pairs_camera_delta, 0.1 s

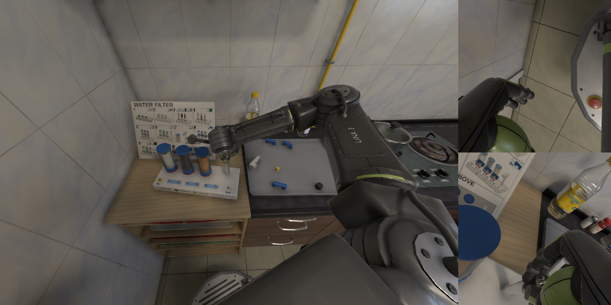R -14 31 648, 1 71 70, 22 -69 69, 3, tips 16 38 123, 22 48 123, 6 63 126, -10 40 63, -21 39 57. L -236 804 544, 54 84 1, 70 -43 -58, 96, tips 15 12 123, 21 -106 124, 4 -106 125, -13 -107 122, -28 -104 102. Base. Head -25 45. Camera 1446, 0 -71 -71

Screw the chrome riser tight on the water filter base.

R: position x=+0 y=-1 z=+0 rotation rx=+0.4 ry=+13.5 rz=+13.4 grip=-3 thumb thumb_x=+1 thumb_y=+20 thumb_z=-8 index index_x=-2 index_y=-7 index_z=-3 middle middle_x=-1 middle_y=-16 middle_z=-7 ring ring_x=+0 ring_y=+0 ring_z=-2 little little_x=+1 little_y=+0 little_z=-2 | L: position x=+0 y=+0 z=+0 | base forward=+0 left=+0 turn_left=+0.0 | head pan=+0.1 tilt=+0.0
